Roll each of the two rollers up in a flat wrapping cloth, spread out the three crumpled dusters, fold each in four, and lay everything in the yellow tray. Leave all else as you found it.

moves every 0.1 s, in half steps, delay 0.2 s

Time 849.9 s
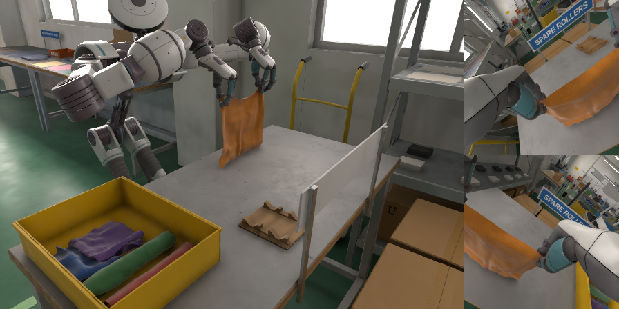C525 R488587547500600500583500444000t522549653i532562655m506559653e382569490 L527587596500600500426499567000t520453653i531439654m506441653e529565723

R528532476e500512500 L528530476
R528532476 L530532476
R528532476 L529534478
R527534478 L527534478
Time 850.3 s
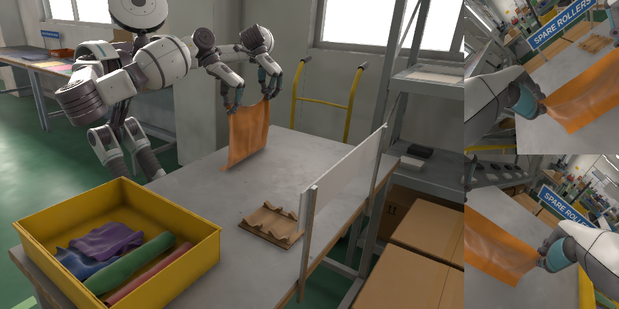C525 R495593542499600500583501444000t522549653i532562655m506559653e383572490 L533593591500600500426499567000t519453653i531439654m506441653e530567720

R529534478 L527534478
R527534478 L527534478
R527534478 L527534478
R527532478 L527534479
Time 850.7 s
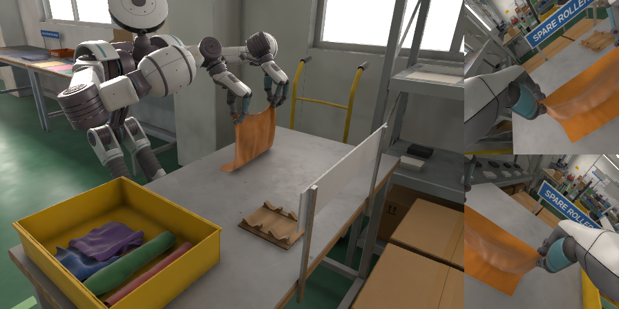C525 R500599537500600500583500444000t522549653i532562655m506559653e384575491 L539599587500600501426499567000t520453653i531439654m506441653e531570716

R527534478e506512503 L527534478e502508482
R527536478 L527534478
R527534478 L527534478
R525534477 L527536479
